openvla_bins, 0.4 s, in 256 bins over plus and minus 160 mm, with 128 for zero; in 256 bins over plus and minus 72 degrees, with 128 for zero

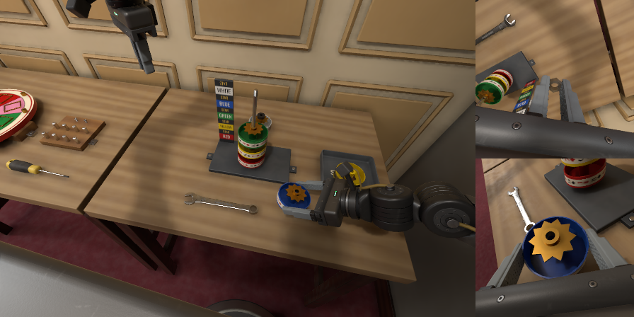R 148 101 578, -76 2 65, 51 -60 62, 83. L -207 -211 502, 0 64 77, -62 -60 50, 16. Base. Head 15 50. Camera 568, 0 -64 -77

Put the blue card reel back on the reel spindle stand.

122 90 95 126 128 137 186 128 128 128 128 128 128 0 128 128 128 128 128
